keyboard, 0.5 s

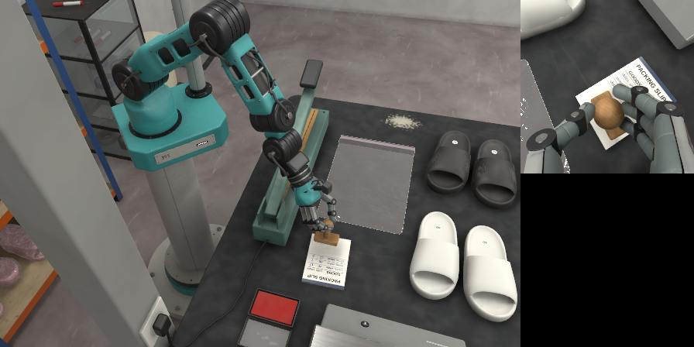R 108 879 660, 46 77 -45, -70 0 -71, 23, tips 0 -18 121, 19 12 121, 0 19 124, -19 17 123. Camera 989, -5 72 69, 100 7 0

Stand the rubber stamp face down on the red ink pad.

> a78 r5 s93 q1 x15
